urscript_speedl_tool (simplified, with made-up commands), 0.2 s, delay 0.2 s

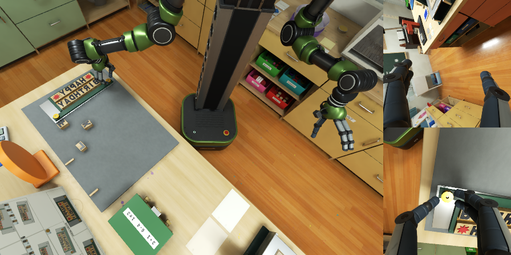R -358 821 632, -1 100 -4, -43 -4 -90, 28, tips 0 -24 146, 12 22 147, -12 22 147. L 604 618 249, 15 62 -77, -11 78 61, 126, tips 0 75 145, 12 -74 147, -12 -74 147. Base. Camera 869, 10 91 41, 99 -10 0

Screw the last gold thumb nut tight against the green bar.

right: speedl(in_tool([0.000, -0.001, 0.023, 0.01, 0.00, -1.26]), a=5)
right: rq_move(198)
right: set_thumb([0.000, 0.000, 0.000])
right: set_index([0.000, 0.000, 0.000])
right: set_middle([0.000, 0.000, 0.000])
left: speedl(in_tool([0.000, 0.000, 0.000, 0.00, 0.00, 0.00]), a=5)
left: rq_move(0)
left: set_thumb([0.000, 0.000, 0.000])
left: set_index([0.000, 0.000, 0.000])
left: set_middle([0.000, 0.000, 0.000])
set_base([0.000, 0.000, 0.00])
